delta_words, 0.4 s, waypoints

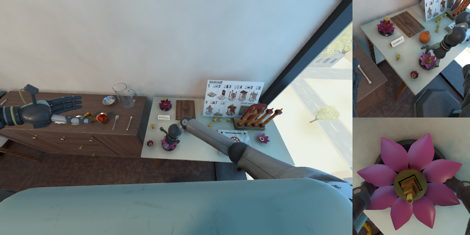R -49 802 329, -19 98 11, 54 0 84, 87, tips 0 -55 145, 23 86 140, 0 49 147, -23 87 140. L -379 375 288, 68 52 52, 67 -15 -73, 126, tips 0 76 145, 23 -74 147, 0 -74 147, -23 -74 147. Base. Camera 838, 0 83 56, 100 0 0

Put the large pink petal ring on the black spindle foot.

R right 0 open 2t500499500i500500500m500501500r500500500 L right 0 tipaway 0 B500500500
